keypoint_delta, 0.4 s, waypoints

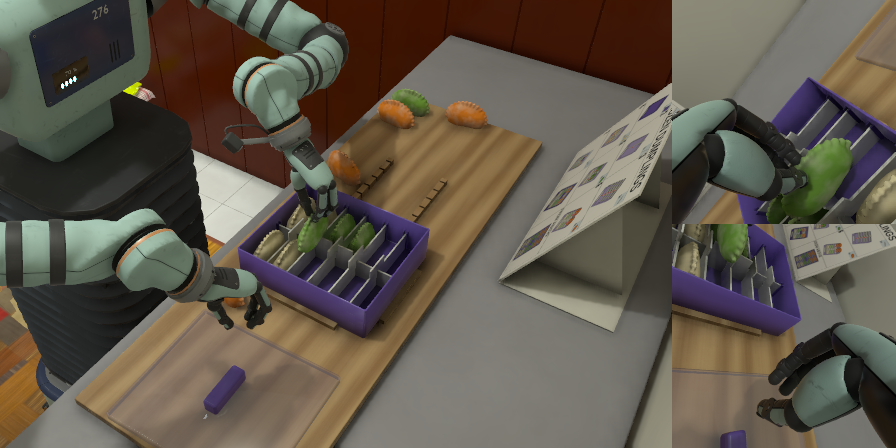R -123 715 576, 0 100 0, 94 0 33, 15, tips 13 26 105, 18 53 106, 3 53 105. L -27 699 772, 0 100 1, -79 -1 61, 1, tips 13 -31 105, 18 -46 105, 3 -44 105. Base. Camera 842, 1 68 73, 100 -1 0

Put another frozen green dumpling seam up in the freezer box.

R500500500495500499504500502t500499501i500500500m500500500 L489504475503500494498500501t499496499i500500500m500502499 B501499499
